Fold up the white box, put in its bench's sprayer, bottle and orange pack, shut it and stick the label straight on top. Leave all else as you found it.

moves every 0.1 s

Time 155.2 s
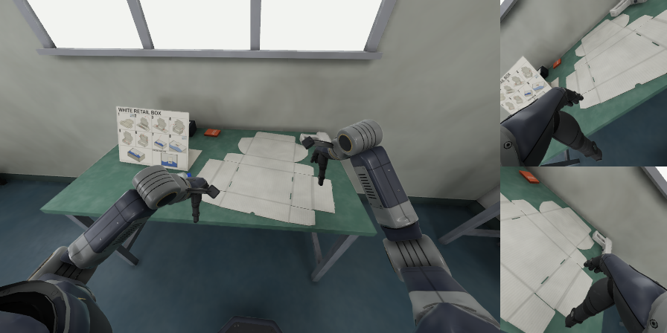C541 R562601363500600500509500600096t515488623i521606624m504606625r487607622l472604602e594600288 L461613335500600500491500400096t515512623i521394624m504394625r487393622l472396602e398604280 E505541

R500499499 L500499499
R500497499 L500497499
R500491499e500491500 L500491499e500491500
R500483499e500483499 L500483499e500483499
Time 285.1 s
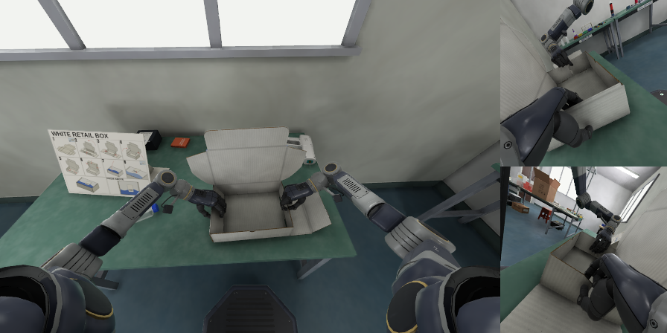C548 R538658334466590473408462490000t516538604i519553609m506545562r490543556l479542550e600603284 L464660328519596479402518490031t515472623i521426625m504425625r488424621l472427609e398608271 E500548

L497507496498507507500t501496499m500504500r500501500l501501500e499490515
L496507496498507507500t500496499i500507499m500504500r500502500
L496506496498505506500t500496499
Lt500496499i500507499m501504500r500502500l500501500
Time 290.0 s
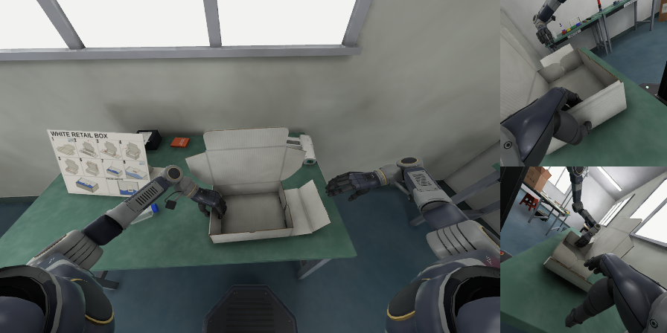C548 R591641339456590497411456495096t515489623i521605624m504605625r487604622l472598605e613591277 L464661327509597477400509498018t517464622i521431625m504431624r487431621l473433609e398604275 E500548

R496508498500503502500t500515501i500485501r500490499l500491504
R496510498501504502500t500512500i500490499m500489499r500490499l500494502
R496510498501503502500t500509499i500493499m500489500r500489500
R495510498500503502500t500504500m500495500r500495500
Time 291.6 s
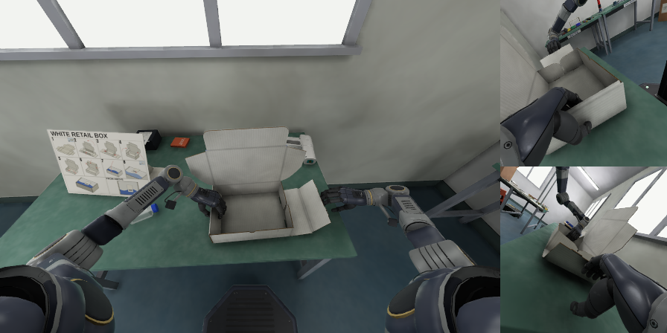C548 R584659338444582508419443512060t515509624i521584625m504584625r488585622l472587610e607604270 L464661327509597477400509498018t517464622i521431625m504431624r488431621l473434609e398604275 E500548

R483486498501499502500
R479480498500497502500e503500491
R478480498500496502500t500497500i500502500m500502500r500502500l500502500e503499494
R478481497501495503500m500503500e500500498
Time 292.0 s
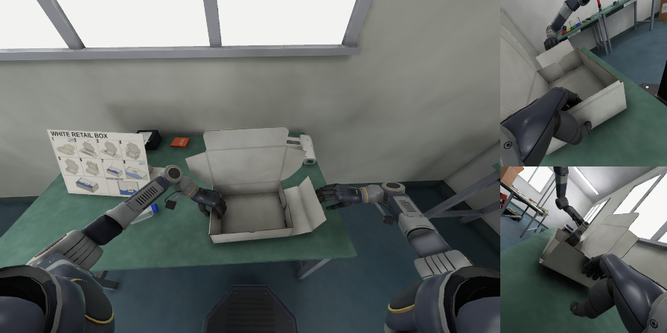C548 R576652337441581507420441509061t515509624i521585625m504585625r488585622l472588610e609605266 L464661327509597477400509498018t516464622i521431625m504431624r488431621l473434609e398604275 E500548

R477482497501494504500t500498500r500502500e498501502
R476484498500494504500m500503500l501500500e497501504
R475487498500494504500e496502505
R473489497500494504500i500502500m499500500e495503505
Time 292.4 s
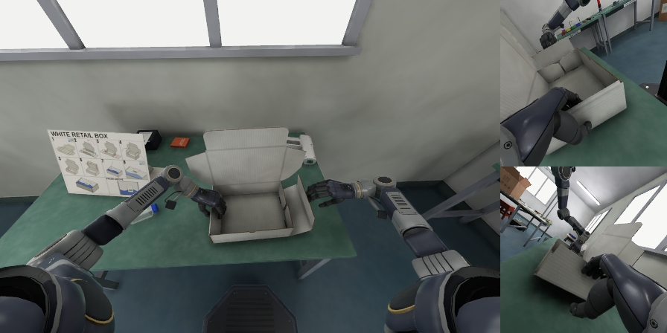C548 R566646336436577501423436502065t515507624i521585625m504588625r487587622l472589609e608605266 L464661327509597477400509498018t517464622i521431625m504431624r488432621l473434609e398604275 E500548

R472491497500495503500m500499500e495504504
R472492497500496502500e495504503
R472493497500496502500i501503501e495504503 Lt499479491l501500500
R471496497
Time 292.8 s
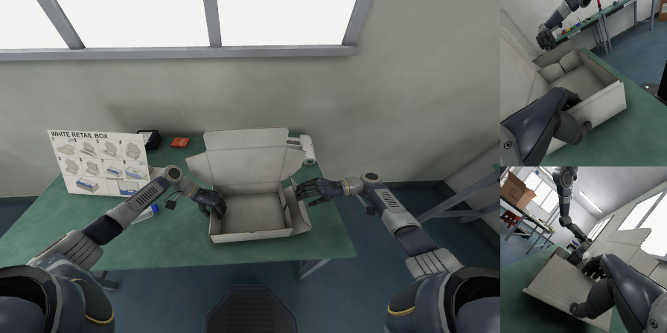C548 R553642335433574496426433496065t515507624i521587625m504587625r487587622l473589609e606607267 L464661327509597477400509498018t516464622i521431625m504431624r488432621l473434609e398604275 E500548

R471499497i500501500
R471502497500500499500i500499500 Lm501508498l499501500
R470505497500500498500
R471510497501500495500t500504500i500499500e496504500
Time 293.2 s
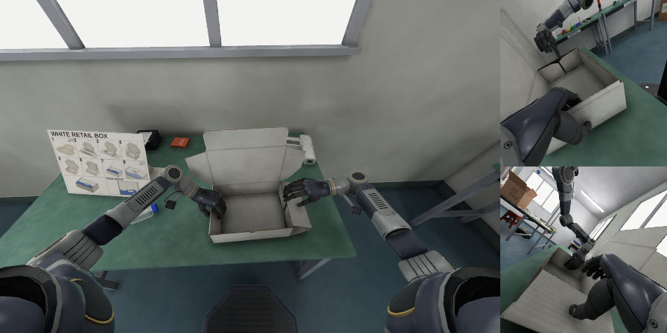C548 R542642334435576496424435496069t515504624i521587626m504587625r487587622l473589609e603610267 L464661328509597477400509498018t516464622i521432625m504432624r488432621l473434609e397604275 E500548

R472515496501500490500e499500501
R475520496500500488500t500507501e499500503
R478522496500499488500t500509501i500498500m500498500r500498500l500499500e499500505 Lm500507498l500499500
R482524496500498489500t501511501l500498500
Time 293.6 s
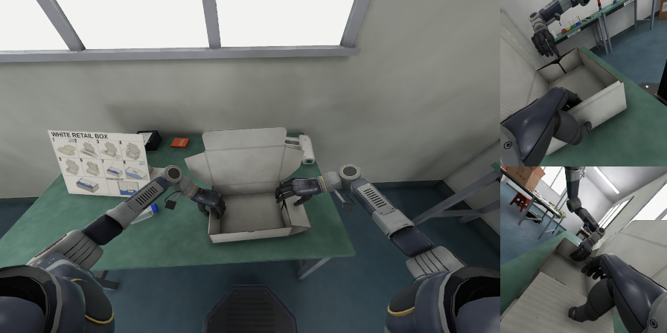C547 R537643335455589499411455496072t514499624i521586626m504587625r488587622l473588609e606606269 L463661328509597477400509498017t516465622i521432624m504432624r488432621l472435609e397604277 E500548

R485525497500499492500t502523500i499492500m500496500
R488525497499499495500t502537497i499486499m500493499
R489521497499499497500t503542496i499486499m500493499r500497500l500497500
R497509500499500495500t502523495i500488498m500491499r500496500l500496500
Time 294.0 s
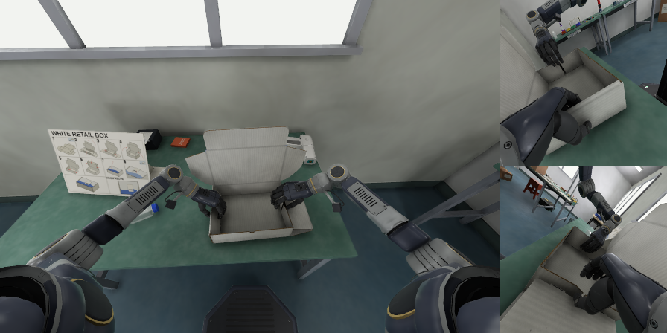C548 R534651333470595498405470495031t516531622i520573625m504580624r488585622l473586609e607604271 L464661327509597476400509498016t516464621i521432624m503432624r488432621l472434609e398604275 E500548

R501505499499500494500t499481502i501507500m500501501
R502505500498499494500r500498500
R501506500497499494500t498484503i500506501m500500501r500495500l500496500
R500507500497499495500r500495500l500496500e499493510
